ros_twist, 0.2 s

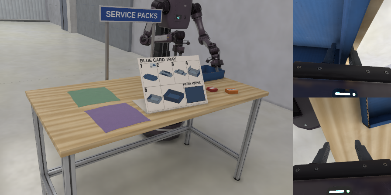R 361 -203 117, 0 0 -100, 99 -17 0, 60. L 590 93 26, 50 0 -87, -1 100 0, 28. Base. Camera 1780 -1538 533, -75 55 -37, 57 82 7

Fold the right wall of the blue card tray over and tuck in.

right_twist: {linear: {x: 0.000, y: 0.000, z: 0.000}, angular: {x: 0.00, y: 0.00, z: 0.00}}
right_gripper: {position: 0.060}
left_twist: {linear: {x: -0.021, y: 0.002, z: 0.052}, angular: {x: 0.00, y: 0.00, z: 0.00}}
left_gripper: {position: 0.028}
cmd_vel: {linear: {x: 0.000, y: 0.000}, angular: {z: 0.00}}
